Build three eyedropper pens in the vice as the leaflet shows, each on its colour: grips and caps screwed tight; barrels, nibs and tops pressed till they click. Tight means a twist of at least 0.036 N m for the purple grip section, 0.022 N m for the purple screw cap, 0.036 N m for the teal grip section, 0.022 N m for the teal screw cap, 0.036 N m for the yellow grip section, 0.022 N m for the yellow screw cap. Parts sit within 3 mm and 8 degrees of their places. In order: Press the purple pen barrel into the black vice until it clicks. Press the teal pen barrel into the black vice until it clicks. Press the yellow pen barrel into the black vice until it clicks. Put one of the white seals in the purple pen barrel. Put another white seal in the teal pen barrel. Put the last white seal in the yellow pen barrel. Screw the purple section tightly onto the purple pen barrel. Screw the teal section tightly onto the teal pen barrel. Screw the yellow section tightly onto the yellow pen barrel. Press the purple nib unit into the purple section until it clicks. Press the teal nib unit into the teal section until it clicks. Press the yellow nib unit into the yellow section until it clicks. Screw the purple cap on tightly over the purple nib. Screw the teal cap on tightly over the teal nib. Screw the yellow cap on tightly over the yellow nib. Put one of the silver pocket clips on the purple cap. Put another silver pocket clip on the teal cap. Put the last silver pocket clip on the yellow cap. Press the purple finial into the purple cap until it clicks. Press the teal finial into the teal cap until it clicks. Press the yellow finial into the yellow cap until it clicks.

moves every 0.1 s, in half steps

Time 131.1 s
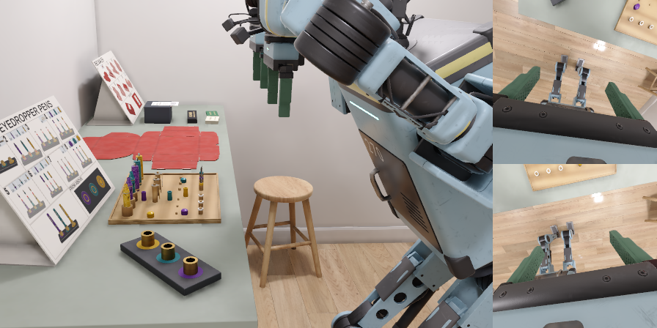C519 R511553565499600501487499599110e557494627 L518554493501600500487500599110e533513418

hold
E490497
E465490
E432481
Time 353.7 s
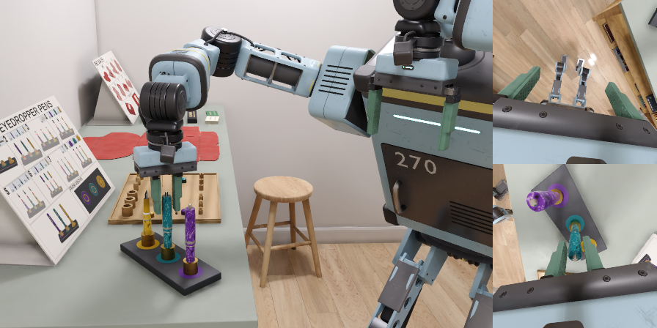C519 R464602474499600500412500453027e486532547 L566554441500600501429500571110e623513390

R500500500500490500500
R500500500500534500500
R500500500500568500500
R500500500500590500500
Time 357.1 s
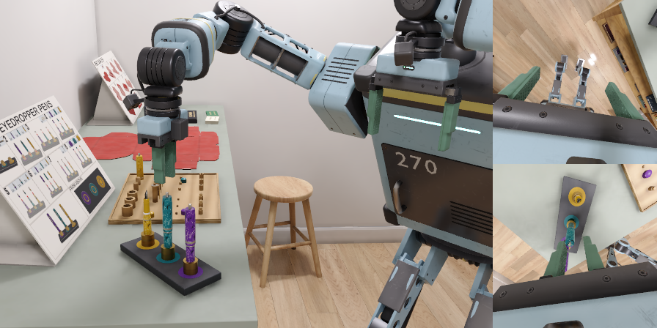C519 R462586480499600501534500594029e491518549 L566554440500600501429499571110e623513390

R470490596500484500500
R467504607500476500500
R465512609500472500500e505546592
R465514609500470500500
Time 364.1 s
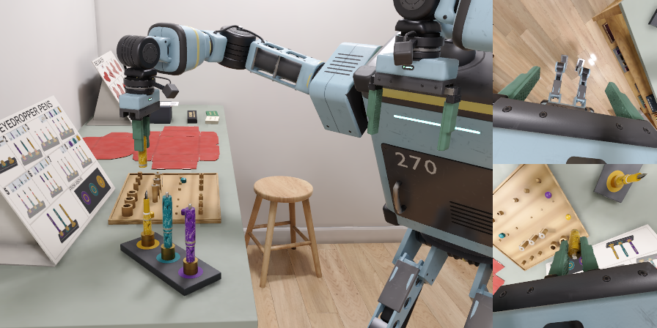C519 R443585521499600501484500401019e495532581 L566554441500600501429500571110e623513390

R522474405500402500500
R522474405500402500500
R522476405500406500500
R524484400500420500500
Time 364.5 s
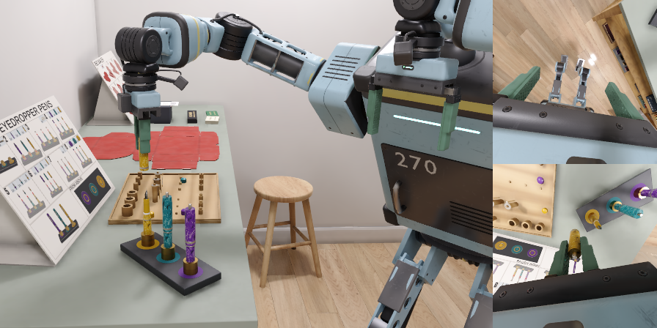C519 R448579499499600501554501416019e492524566 L566554441500600501429500571110e623513390

R522498405500438500500
R514518434500466500500
R506530469500488500500
R501522492
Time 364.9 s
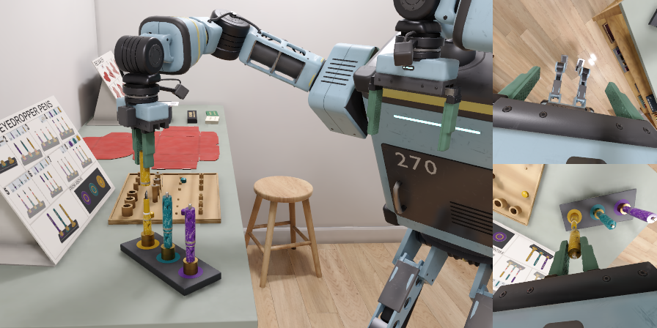C519 R451584487499600501571502430019e490522554 L566554440500600501429500571110e623513390

hold
hold
R500498500500500500500
hold
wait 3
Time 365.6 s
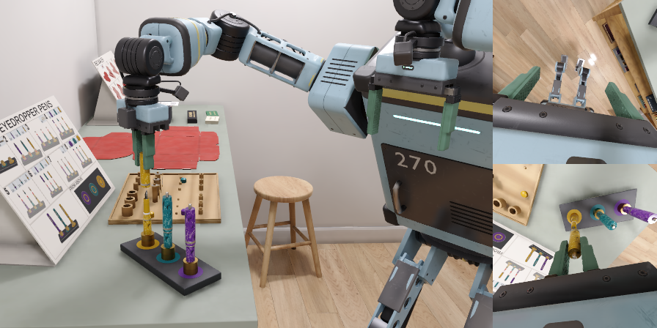C519 R451584487499600501571501430019e490523554 L566554441500600501429500571110e623513390

R500514502
R500530504
R499546504
R498554502
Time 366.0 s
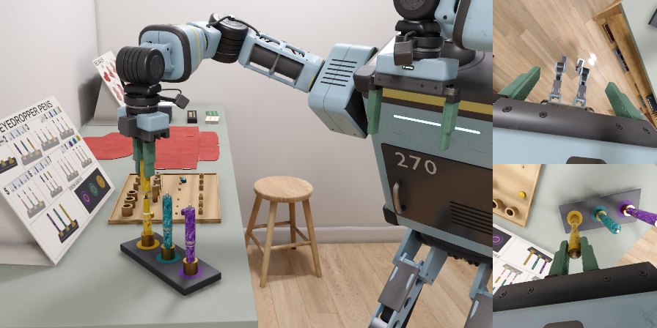C519 R451589488499600501571502430019e489525555 L566554441500600501429500571110e623513390

R498550502
R500540500
R500530500
R500522500500504500500
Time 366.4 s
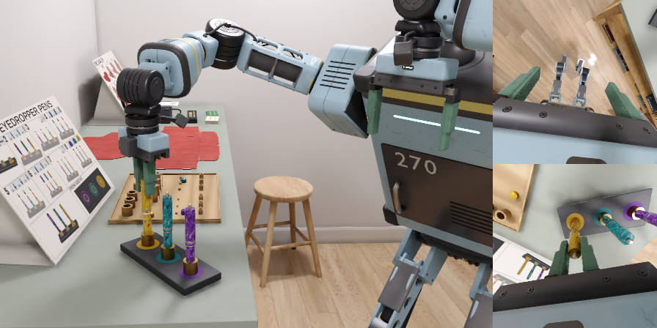C519 R451599488499600501571502430019e488528554 L566554441500600501429500571110e623513390

R500510500500522500500
R500504500500546500500e498506502
R500504500500574500500
R500504500500596500500
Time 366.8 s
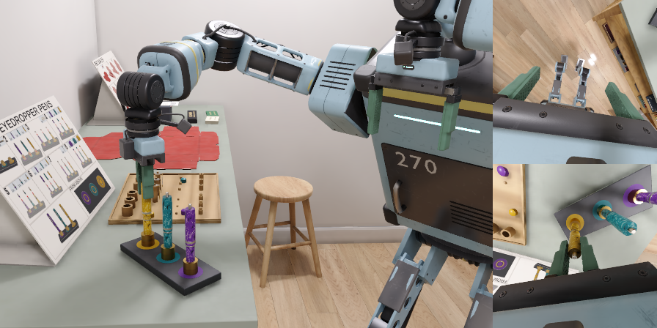C519 R451600488499600501544501410019e487529554 L566554441500600501429500571110e623513390

R500504500500606500500
R500504500500608500500
R500504500500606500500
R500504500500608500500
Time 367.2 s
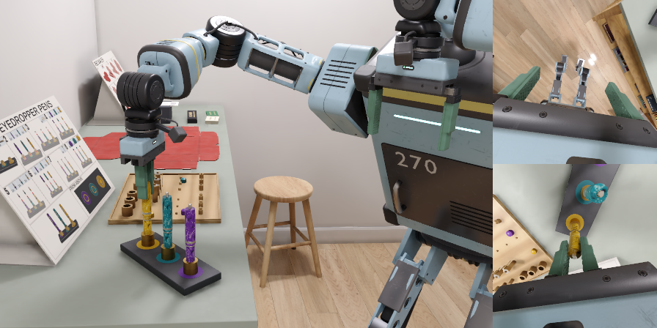C519 R451600488499600501467500406019e488526553 L566554441500600501429500571110e623513390

R500504500500608500500
R500504500500608500500
R500504500500608500500
R498504500500608500500
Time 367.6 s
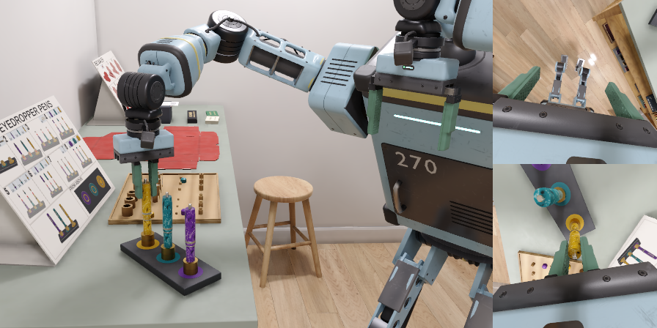C519 R451600488499600500409499459019e489523552 L566554441500600501429500571110e623513390

R498504500500608500500
R498504500500608500500
R498504500500608500500
R498504500500608502500
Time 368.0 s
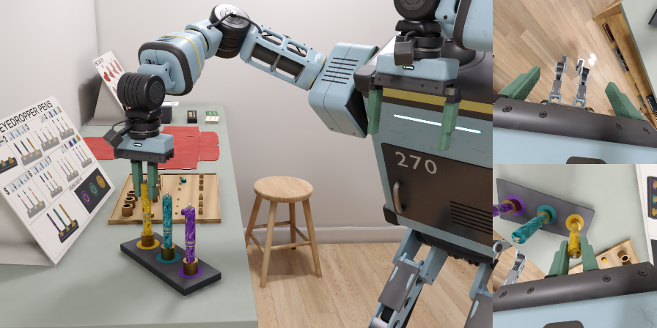C519 R451600488499600500407499538019e490520550 L566554441500600501429500571110e623513390

R498506500500608502500e510478483
R498506500500608500500
R498506502500608500500
R498506502500608500500
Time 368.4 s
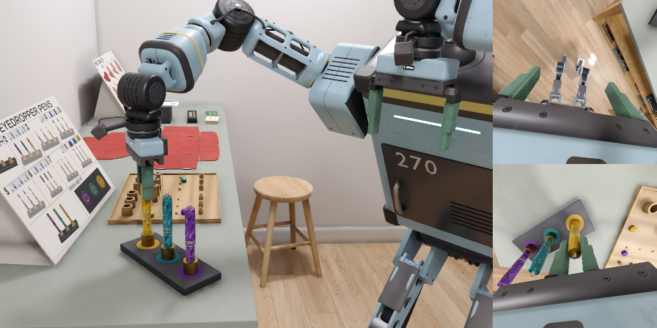C519 R451600488499600501463499593019e492515547 L566554441500600501429500571110e623513390

R498506502500606500500
R498506500500604500500e505490489
R498506500500602500500e498502498
R498506502500602500500e500500498
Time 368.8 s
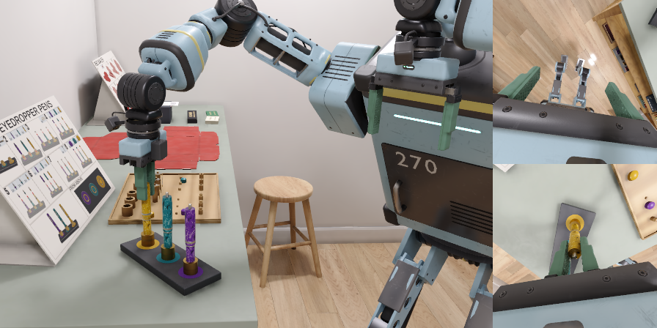C519 R451600488499600501540500592019e493513544 L566554441500600501429500571110e623513390

R498506502500602500500e498504502
R498506502500602502500e500500500
R498506502500602502500e500500500
R498506500500602500500
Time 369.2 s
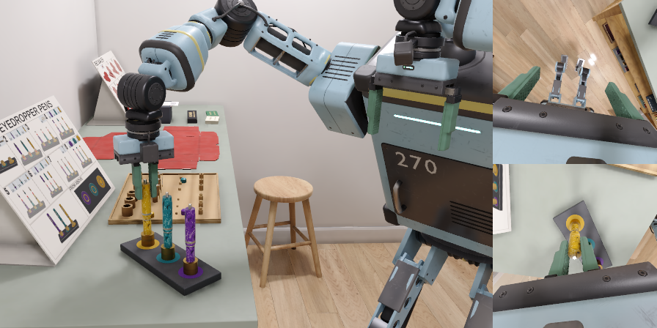C519 R451601488499600501592501539019e493513544 L566554441500600501429500571110e623513390

R498506500500590500500e503496494
R500506500500572500500e497506504
R500504500500544500500
R498504502500518500500
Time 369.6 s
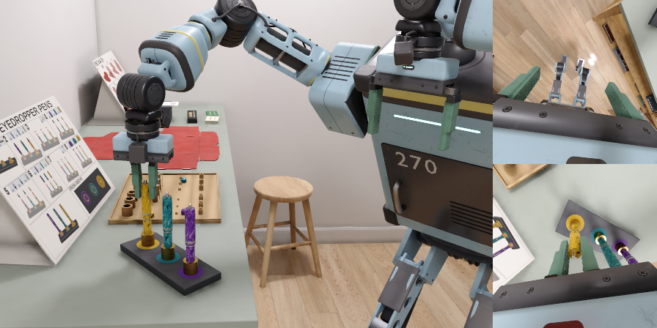C519 R451601488499600501599501487019e493513544 L566554441500600501429500571110e623513390

hold
hold
hold
R500500500
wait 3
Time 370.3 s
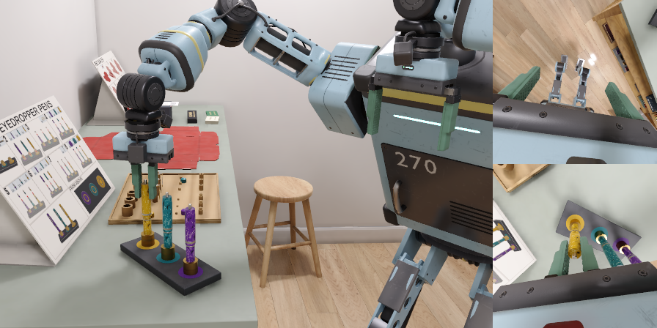C519 R451601488499600501599501485019e493513544 L566554441500600501429500571110e623513390

R500502500500478500510e492516513
R500504500500452500508
R500504500500426500500
R500502498500406500500
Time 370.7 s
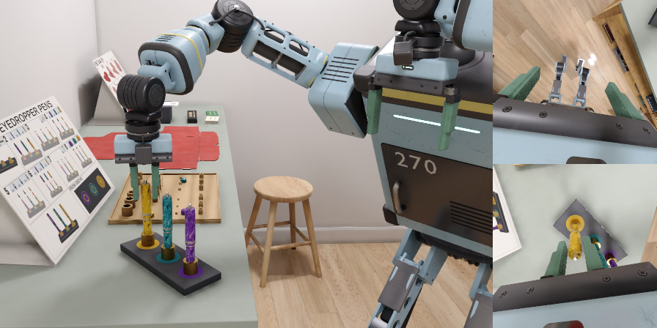C519 R451601488499600501596501528027e492517547 L566554441500600501429500571110e623513390

R502500498500398500500
R502500500500396500500
R500500500502396500500
R500500500500396500500
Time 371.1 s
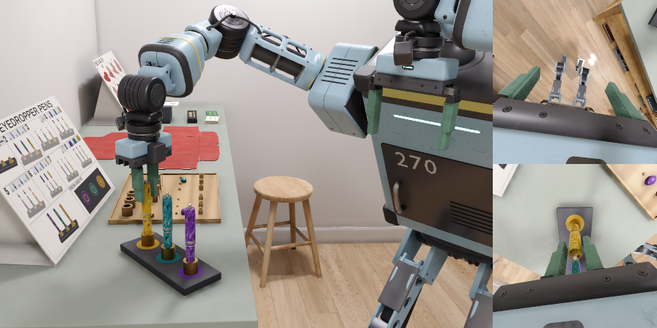C519 R451601488498600501548500588027e490521550 L566554441500600501429500571110e623513390

R500500500500396500500
R500500500500396500500
R500500500502396500500
R500502500502394500500
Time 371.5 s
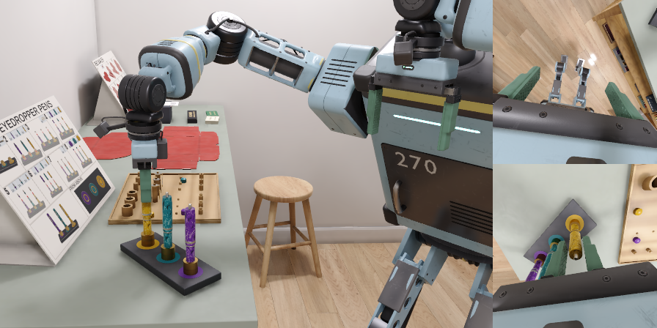C519 R451601488498600501471498596027e489524552 L566554441500600501429500571110e623513390

R500500498500394500500
R500500500500396500500
R500500500502396500500
R500500500502396500500
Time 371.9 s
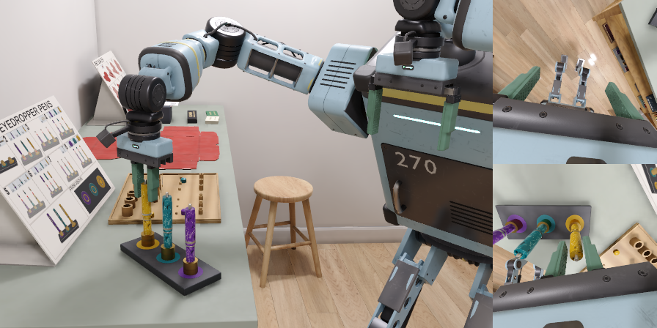C519 R451601488498600501411498546027e488527553 L566554441500600501429500571110e623513390

R500500500500396500500
R500500500500396500500
R500500500500396500500
R500500500500396500500
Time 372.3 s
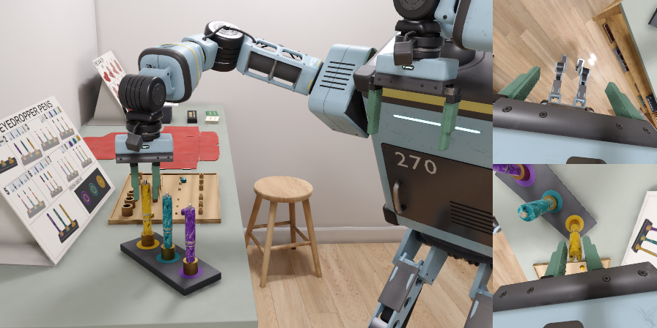C519 R451601488498600500405498469027e487529555 L566554441500600501429500571110e623513390

R500500500502396500500
R500500500502396500500
R500500498500396500500
R500500500500396500500
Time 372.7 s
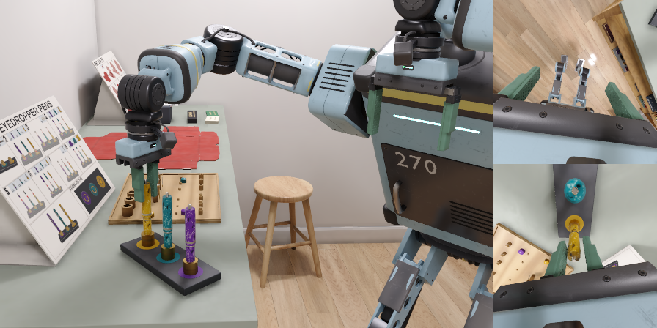C519 R451601488499600500455500411027e487531555 L566554441500600501429500571110e623513390

R500500500500394500500
R500500500500396500500
R500500500500396500500
R500500500500398500500
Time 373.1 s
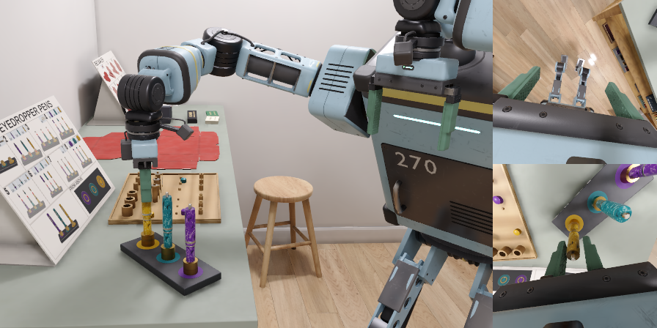C519 R451601488499600500532501405027e486533556 L566554441500600501429500571110e623513390

R500500500500418500500
R500500500500446500490
R500500500500490500500e498508502
R500500500500536500500
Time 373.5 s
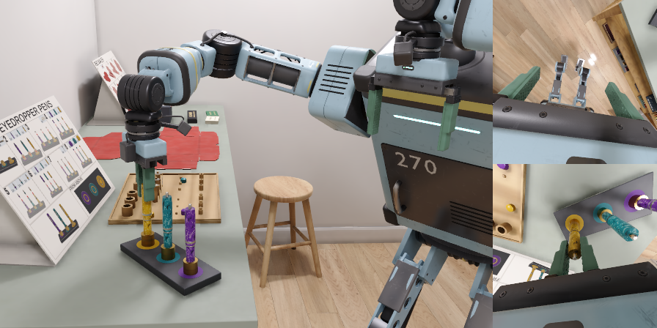C519 R451601488499600501555501416019e486534556 L566554441500600501429500571110e623513390

R500502500500574500497
R500502500500596500500
R500502500500604500500
R500502500500606500500
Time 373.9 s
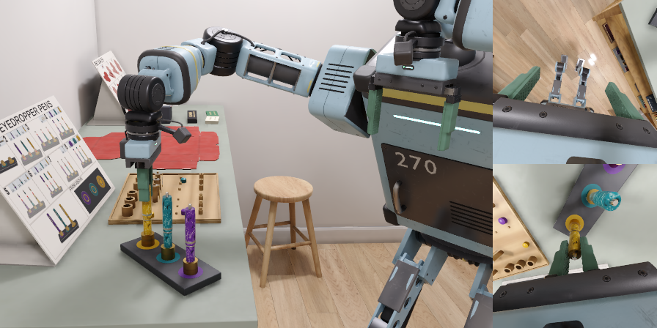C519 R451601488499600501486501401019e486532555 L566554441500600501429500571110e623513390

R500502500498608500500
R500502498498608500500e500498500
R500502498500608500500
R500502498500608500500
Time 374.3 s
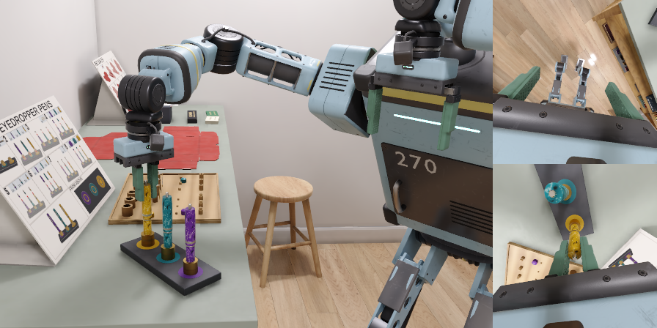C519 R451601488498600501418499443019e487531555 L566554441500600501429500571110e623513390

R500502500498606500500
R500502500498606500500
R500502500498608500500
R500502500500606500500
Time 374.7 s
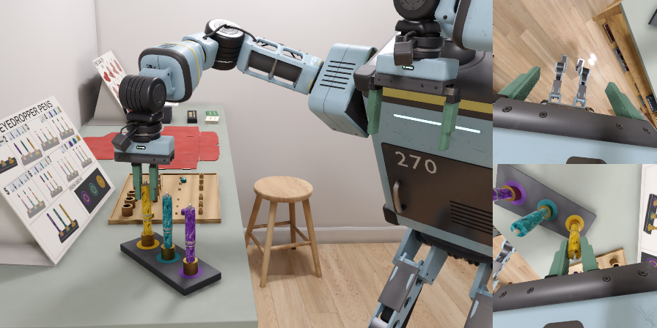C519 R451601488498600501402498520019e487528554 L566554441500600501429500571110e623513390

R500502500500608500500
R500502500498608500500
R500502500498606500500e501494496
R500502500500606500500
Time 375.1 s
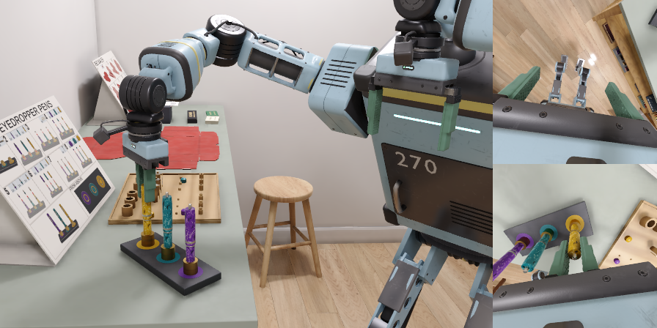C519 R451602488498600501447498585019e488526553 L566554441500600501429500571110e623513390

R500502500500606498500
R500502500498608498500
R500502500500608500500
R500502500500608500500
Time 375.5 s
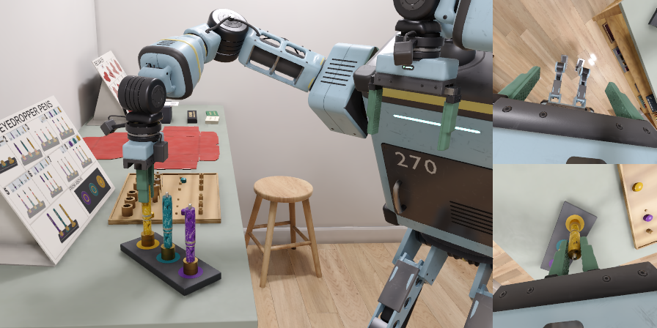C519 R451602488498600501525499597019e489523551 L566554441500600501429500571110e623513390

R500502500500606500500
R500502500500606500500
R500502500498608500500
R500504500498606500500
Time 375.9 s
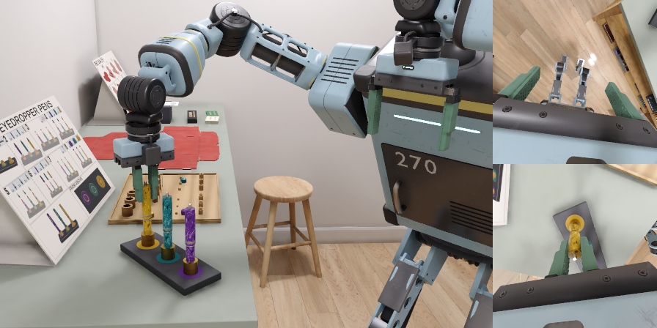C519 R451602488499600501588501548019e491519549 L566554441500600501429500571110e623513390

R500504500500606500500
R500504500500604500500
R500502500500584500500
R500502500500560500500
